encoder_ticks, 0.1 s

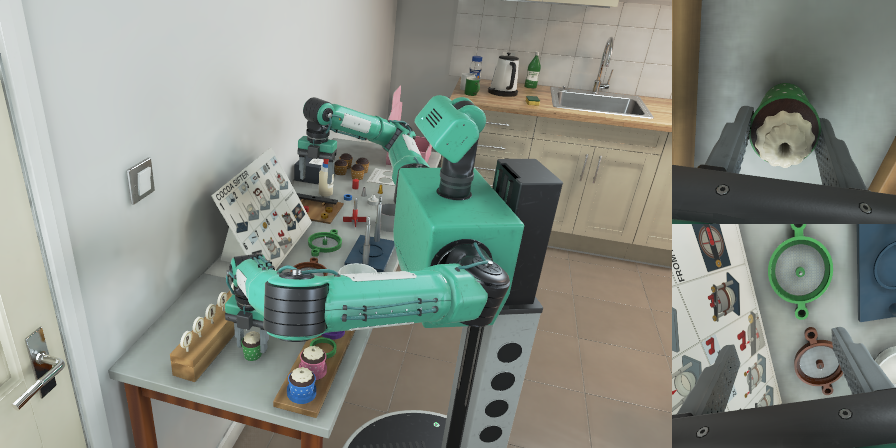R joints 93 98 -65 130 -72 112 -31, 328 -468 243, 1 0 -100, -92 40 -1, 77. L joints 104 23 -116 107 97 -68 -34, 523 60 34, 0 1 -100, -92 40 1, 50. Torso joints 590. Camera 483 1141 930, -12 -88 -47, -99 12 4
3111,3159,1314,3522,1234,3318,1694,77,3233,2313,731,3262,3155,1277,1658,50,590

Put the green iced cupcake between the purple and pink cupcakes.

3112,3159,1314,3522,1234,3318,1694,77,3248,2318,744,3266,3172,1260,1654,47,590
